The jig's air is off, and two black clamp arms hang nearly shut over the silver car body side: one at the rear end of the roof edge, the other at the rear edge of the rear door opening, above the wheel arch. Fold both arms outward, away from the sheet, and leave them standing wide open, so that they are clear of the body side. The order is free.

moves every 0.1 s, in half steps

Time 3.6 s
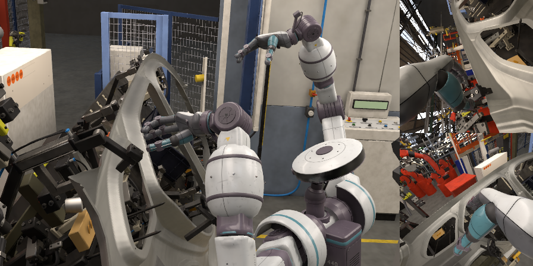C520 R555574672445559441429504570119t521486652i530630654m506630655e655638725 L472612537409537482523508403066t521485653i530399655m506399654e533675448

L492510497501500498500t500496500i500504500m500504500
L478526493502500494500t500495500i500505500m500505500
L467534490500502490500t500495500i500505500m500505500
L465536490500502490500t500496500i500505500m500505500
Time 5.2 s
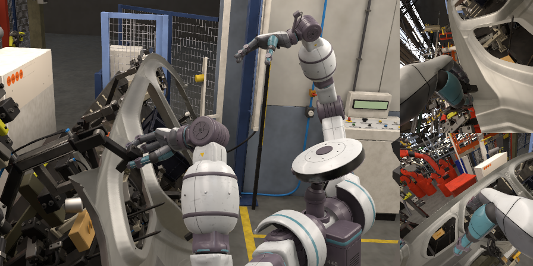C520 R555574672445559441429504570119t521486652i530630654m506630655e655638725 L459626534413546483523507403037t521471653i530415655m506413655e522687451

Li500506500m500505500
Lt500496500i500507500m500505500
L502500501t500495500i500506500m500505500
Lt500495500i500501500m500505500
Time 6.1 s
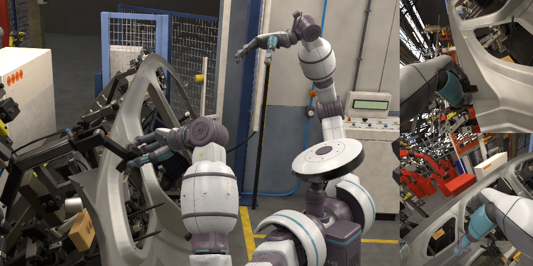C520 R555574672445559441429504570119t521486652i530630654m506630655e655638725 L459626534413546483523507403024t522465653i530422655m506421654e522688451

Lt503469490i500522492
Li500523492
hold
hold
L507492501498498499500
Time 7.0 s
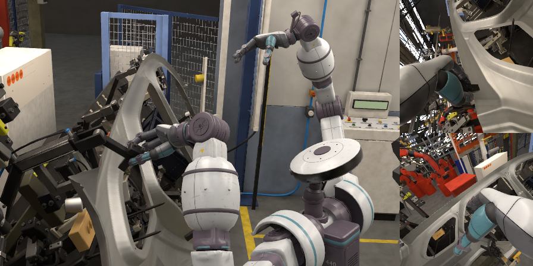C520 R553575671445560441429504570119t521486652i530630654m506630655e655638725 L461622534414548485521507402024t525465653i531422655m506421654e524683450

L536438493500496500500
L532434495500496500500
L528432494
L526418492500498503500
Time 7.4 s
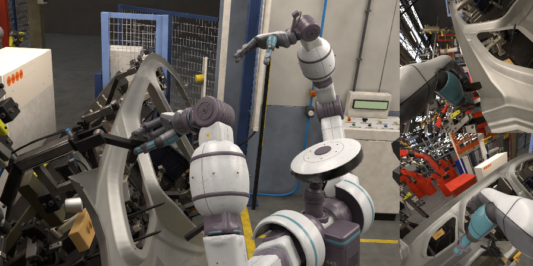C520 R554574671445560441429504570119t521486652i530630654m506630655e655638725 L464613533416551484521505402024t524464653i531421655m507418657e531672450

L521418493
L516422492502496507500
L511434493502496504500
L507436491
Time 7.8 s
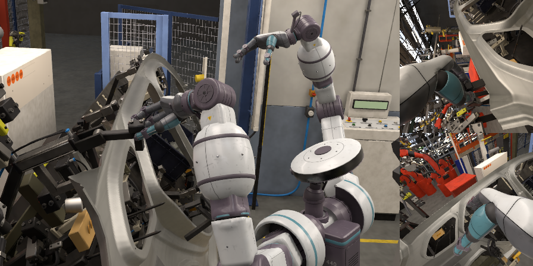C520 R554574671445560441429504570119t521486652i530630654m506630655e655638725 L464601531416552486520506402026t528466653i531423655m506414656e536661453

L502438491499496502500
L496440489
L490442490499494502500
L484446488499494502500
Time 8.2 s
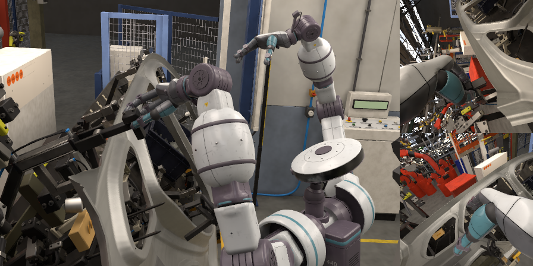C520 R554574672445559441429504570119t521486652i530630654m506630655e655638725 L461592530417553486520506402023t532463653i531424655m505415656e538653456

L479450488497496500500
L473452486
L468456485500498500500
L463460486
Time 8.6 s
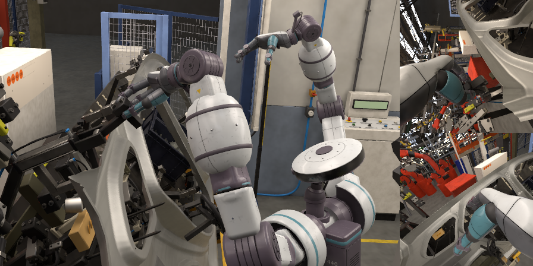C520 R555574672445559441429504570119t521486652i530630654m506630655e655638725 L455585529418556486520505402023t531463653i532424655m505415656e538646461

L460464486500496503500
L460470486502496504500
L463476486502496504500
L471482488
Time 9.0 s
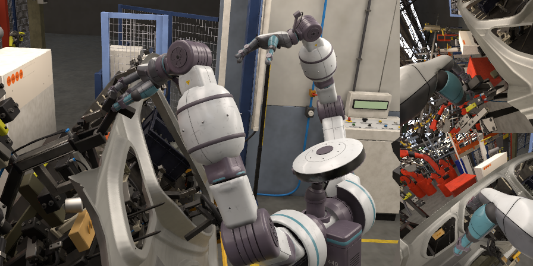C520 R555574672445559441429504570119t521486652i530630654m506630655e655638725 L449581528419557486520504402022t528463653i533424655m505415656e536641465

hold
L489490491
hold
hold
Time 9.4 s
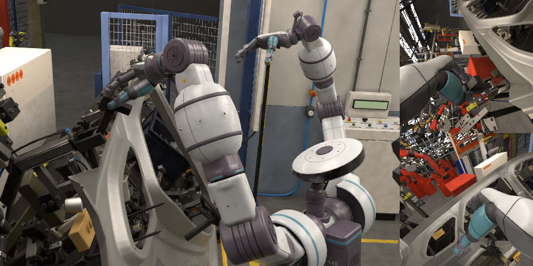C520 R555575672445559441429504570119t521486652i530630654m506630655e655638725 L448580528419557486520505402022t526463653i533424655m505416656e536640466

L496506492t499480493i497514495m501510496
L501508493t500494499i499504499m500503499
L501504493t501500500i501500500m500499500
L502502491t502500500i501499500
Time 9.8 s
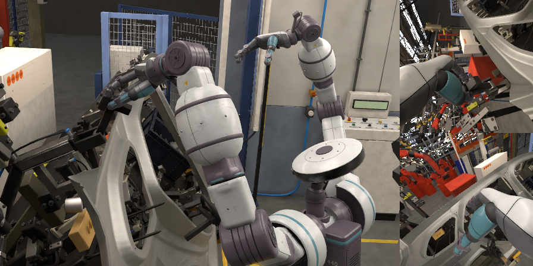C520 R555575672445559441429504570119t521486652i530630654m506630655e655638725 L448581528418556486521506402025t525464653i532423655m505414656e536642464

Lt502501500i501499500m500499500
L505498494t501501500
L517492498t501504500i501499500m500498500
L529484502t498507500i500492499m501496499
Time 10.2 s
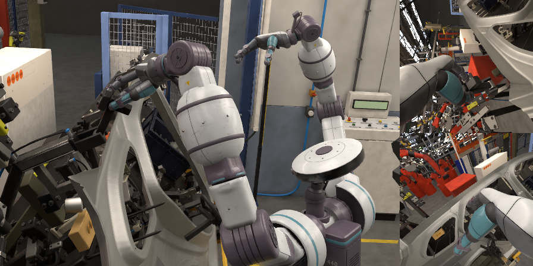C520 R554575672445559441429504570119t521486652i530630654m506630655e655638725 L449580527418555485522505403029t527465653i533420655m505412656e537642464

L542478505t497510500i499486499m501493498
L551476507t496510500i497486499m501493498
L558478510i497493500m500497499e531484499
L561482512t498503500m500501500e535484497
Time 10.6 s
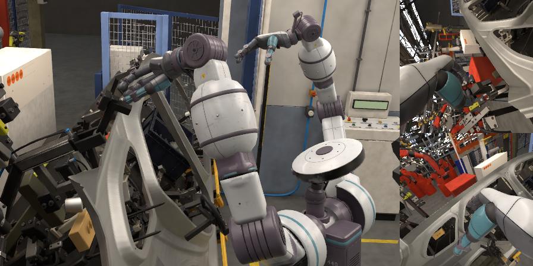C520 R555575672445559441429504570119t521486652i530630654m506630655e655638725 L459576529418555485522505403050t523476653i531406654m506405654e542638464

L563484511
L559488508t499500500
L552494508
L545496507
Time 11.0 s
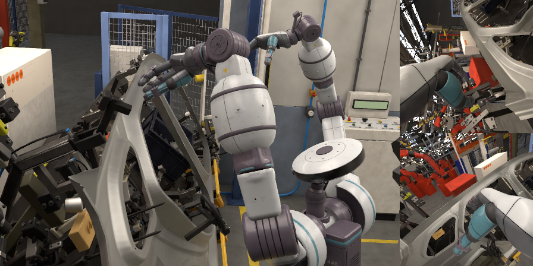C520 R555575672445559441429504570119t521486652i530630654m506630655e655638725 L472574531418555484522505403050t522477653i530407654m506407655e548636463

L536496505
L529498505
hold
L504500501
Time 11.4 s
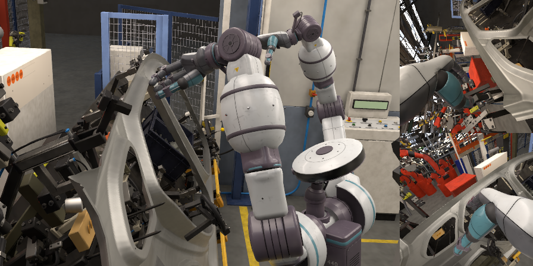C520 R555575672445559441429504570119t521486652i530630654m506630655e655638725 L478573532418555484522505403050t522477653i530407654m506407655e551636463

hold
hold
R489522489495506496500t500501501i500499501m500498500
R478548480489514494500t500505501i500495501m500495500 L501498498
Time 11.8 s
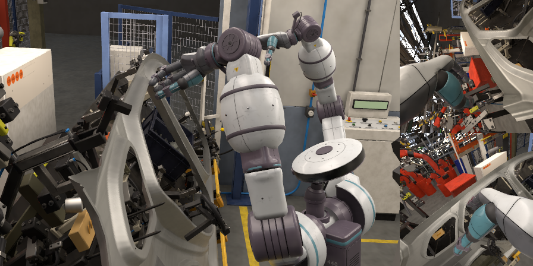C520 R554576671445559441430505571119t521486652i530630654m506630654e655638725 L478573532418555485522505403050t522477653i530407654m506407655e551636463

R465574470485522491500t500508501i500492501m500492500
R460588464481526488500t500511501i500491500m500490500
R457600461481528485500t500512501i500495499m500489500
R458606460479530484500i500497498m500489500e498498499
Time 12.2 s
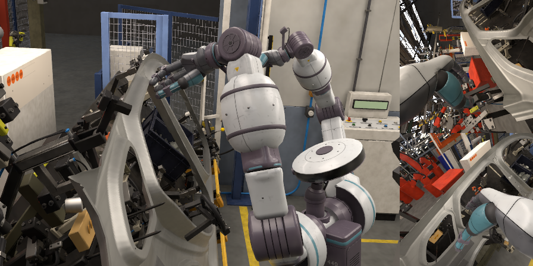C520 R545595664439556444445521581100t521498654i530617656m506619654e655640727 L478573532418555485522505403050t522477653i530407654m506407655e551636463

R460610461479532484500i500496499m500489500
R465610463482532484500t500501498i500493499m500489500
R467614467482532484500t500504499i500490500m500489500
R469614468482530484500t500508500i500489500m500488500e475492493
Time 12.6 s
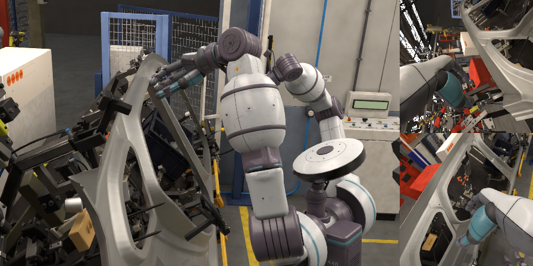C520 R537619656432555451469539587083t521504653i530609654m506605654e652640726 L478573532418555485522505403050t522477653i530407654m506407655e551636463

R471616472484530485500t500510500i500489500m500495500e476490492
R472614473484532485500t500511500i500490500m500495500e471490492
R475614473485532486500t500510500i500495500e463486486
R480616474485532486500t500500499
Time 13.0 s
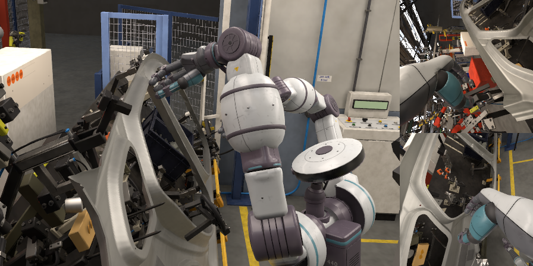C520 R530645651428557461494552585061t521516653i530597655m506598655e646638724 L478573532418555485522505403050t522477653i530407654m506407655e551636463

R483620476485532486500t501509499i500492499m500495499
R482616481487532487500t500501500i500499500m500499500
R481620485489532489500i500499500e445494485
R484620485489532489500t499500500i500503500e445494485
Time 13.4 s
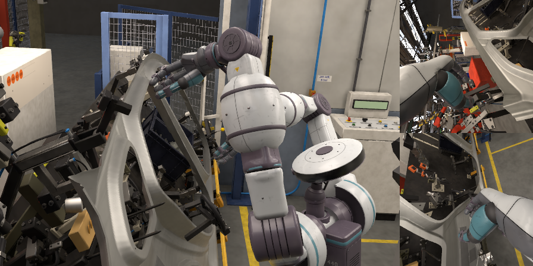C520 R526671647424559473519560578055t522519653i530595654m506595654e635637722 L478573532418555485522505403050t522477653i530407654m506407655e551636463

R488618486489534489500i500502500m500501500e439500488
R490618490489534491500t500501500e436508488 Le499502502
R491620493491534493500e439510490
R492620497489534494500e437516489
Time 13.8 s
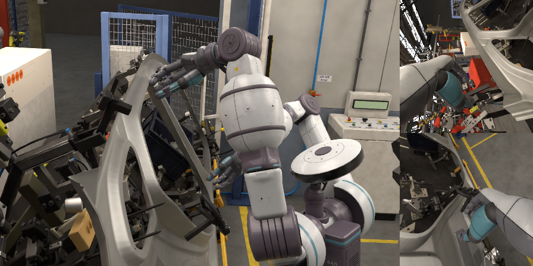C520 R524698645423562487541565564056t521520653i530596654m506596654e621639720 L478573532418555485522506403050t522477653i530407654m506407655e550636463

R493622499489534494500e435524492
R495626504491534495500e430536496 L498504503
R494620508491536498500e434538497
R495620514490536500500e440544499
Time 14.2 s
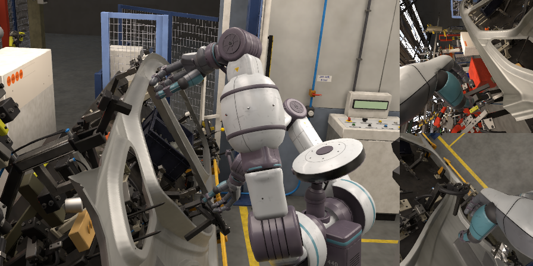C520 R522725646423563503557568546056t521520653i530596654m506596654e607645718 L478573532418555485522505403050t522477653i530407654m506407655e551636463

R496620518489538501500e444552504 L500500500
R500616523489538504500e451558507
R499610527489538504500e462564516
R497596533489536504500e475560516
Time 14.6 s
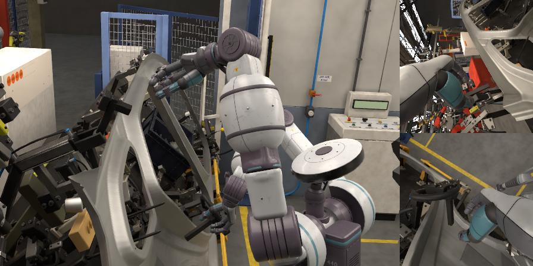C520 R521750652424562520565572522056t521520653i530596654m506596654e596658720 L478573532418555485522506403050t522477653i530407654m506407655e550636463

R497574530491530505500
R500552523492520504500
R500526513496510502500
hold
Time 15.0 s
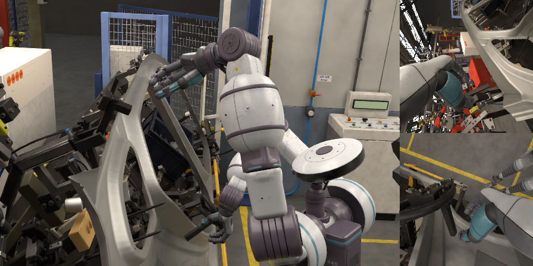C520 R521762658426561529565575507056t521520653i530596654m506596654e594667723 L478573532418555485522505403050t522477653i530407654m506407655e550636463

hold
hold
R487510513500504500500t500502500i500498500m500498500
R473520528502506501500t500505500i500495500m500495500
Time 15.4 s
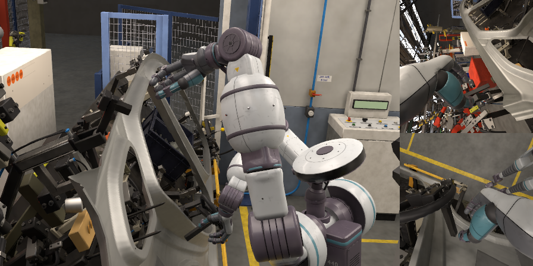C520 R520763658427561530566575507056t521520653i530596654m506596654e594667723 L479573532418555485522506403050t522477653i530407654m506407655e550636463

R469526534503508502500
R467524535504508501500t500505500i500495500m500495500e488510499
R473522532503506500500t500504500i500495500m500495500
R476518527502504501500t500504500
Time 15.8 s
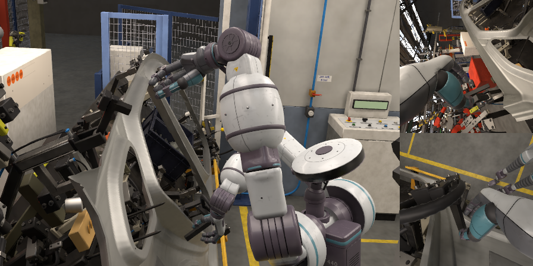C520 R513768666428560535566575505044t521526653i530590654m506590654e592671723 L478573533418555485522505403050t522477653i530407654m506407655e550636463

R480516525502502501500t500501500i500499500m500499500
R483514522t500508498i500495499m500497499
R489508514t500501500i500499500m500499500
Rt500504500i500497500m500498500
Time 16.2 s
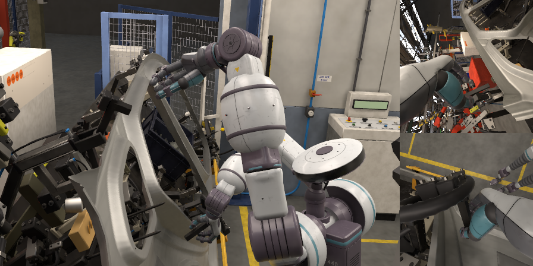C520 R509771671428560536565576504034t522531652i530585654m506586654e592674724 L478573532418555485522505403050t522477653i530407654m506407655e550636463

Rt500498501i500502501m500501501
Ri500499500m500499500
Rt500502500i500496500m500496500
Rt500505500i500495500m500495500
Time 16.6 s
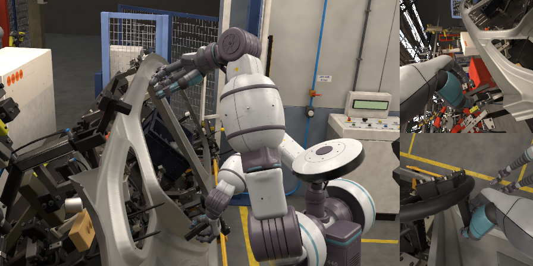C520 R509771671428560536565576505035t522530653i530585654m506585654e592673724 L478573532418555485522505403050t522477653i530407654m506407655e550636463

Ri500495500m500495500
Rt500504500i500495500m500495500
Rt500499500i500495500m500495500
Ri500495500m500495500
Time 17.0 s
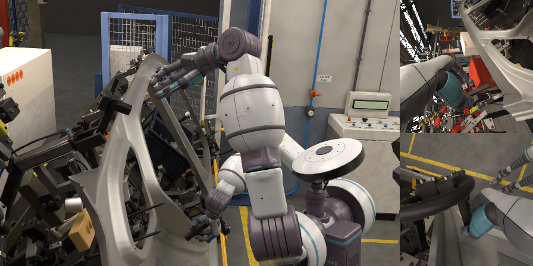C520 R509771671428560536565576504024t522534653i529578655m506579654e592674724 L478573532418555485522505403050t522477653i530407654m506407655e550636463

Ri500495500m500495500
Ri500495500m500495500
Ri500497500m500495500
Ri500500499m500495500
Rt500506499i500495498m500499499
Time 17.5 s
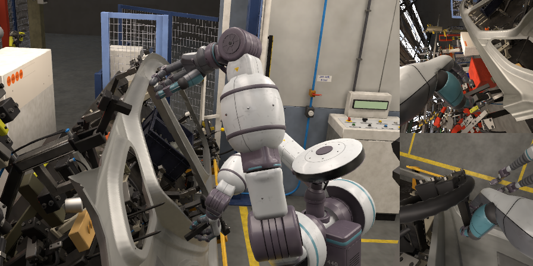C520 R509771671428560536565576504020t521533653i530575655m506572655e592674725 L478573532418555485522505403050t522477653i530407654m506407655e550636463

Rt501518496i500488496m500495497
Rt503529491i500481493m500492495
Rt503531490i499479492m500490495
Ri499478492m501489495
Rt503529490i499479492
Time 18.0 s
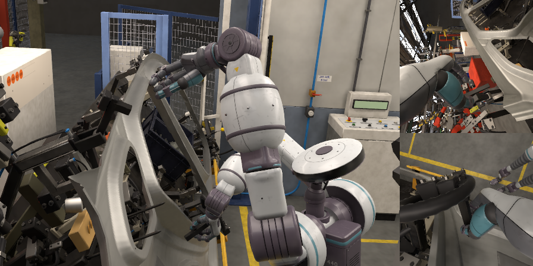C520 R509771671428559536565576505015t521537653i529573654m505572654e592674725 L478573532418555485522505403050t522477653i530407654m506407655e550636463

hold
hold
R516494499498496499500
R531486499497492498500
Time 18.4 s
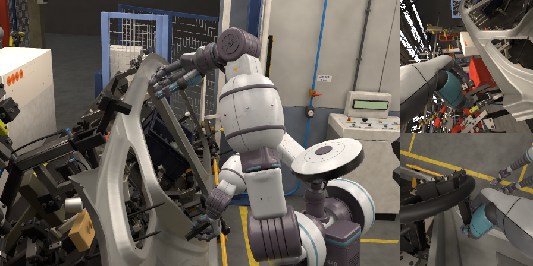C520 R510771671427560534565576506015t521536653i530572655m506572654e593673725 L477574532418555485522505403050t522477653i530407654m506407655e550636463

R546478500494488498500
R554474502492486497500e559480525
R562468508492486497500
R566466513491484495500
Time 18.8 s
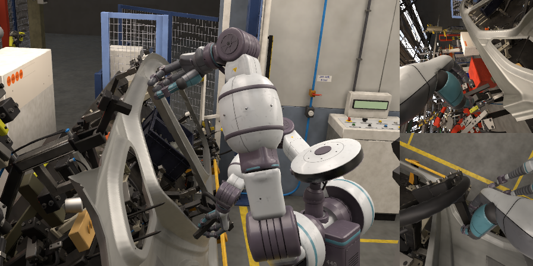C520 R519766671425562522565575509015t520536653i530572655m506572654e604671731 L477573532418555485522506403050t522477653i530407654m506407655e550636463

R570462521491482495500
R571462530491482495500t506530490i499479491
R572460541491480495500e627490533
R570458550489480494500
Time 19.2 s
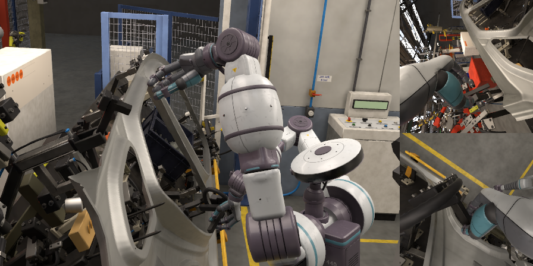C520 R531759676425565505565574514016t518536653i530573655m506572654e627670739 L477574532418556485522506403050t522477653i530407654m506407655e550636463

R567460557489480494500t507530489
R561462565489478494500
R552464573491478495500
R544468577490480497500e618522505
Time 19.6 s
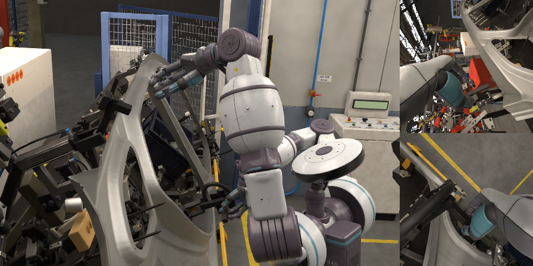C520 R542753687428568487565574519016t517536653i530572655m506572654e654674743 L478573532418555485522506403050t522477653i530407654m506407655e550636463

R534472583490480497500e601522500
R526474584491480495500
R517480582491482495500
R510484579492484497500
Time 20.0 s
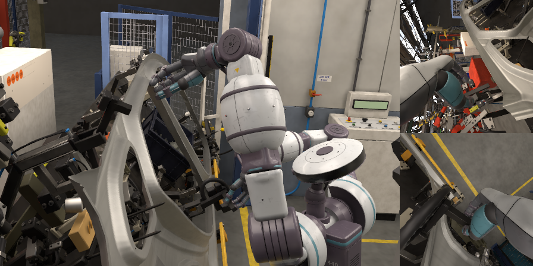C520 R547748701433568470564573523016t515536652i530572655m506572654e671679744 L478573531418555485522506403050t522477653i530407654m506407655e550636463

R505488575494486498500
R499490570494486498500
R495494562494488498500
R493496555496490499500t511531490i499480492e503502500
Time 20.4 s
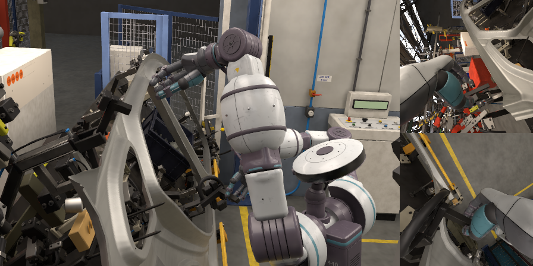C520 R548746712438567459562574526016t515536652i530572655m506572654e675683744 L479573532418555485522506403050t522477653i530407654m506407655e550636463

R490498548497492500500
R489500540498496499500
R492500527500498500500
hold
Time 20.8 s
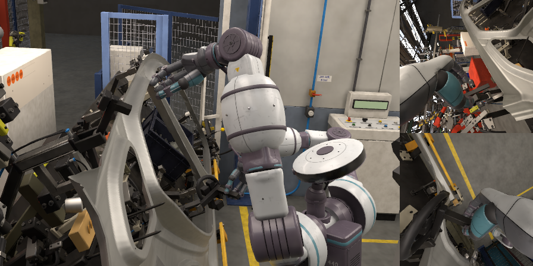C520 R547746718440566455561574528016t515536652i530572655m506572654e675684744 L479573532418555485522505403050t522477653i530407654m506407655e550636463

hold
hold
R497502500t509524493i499485494m500492497
R499502494t503508498i500495498m500497499
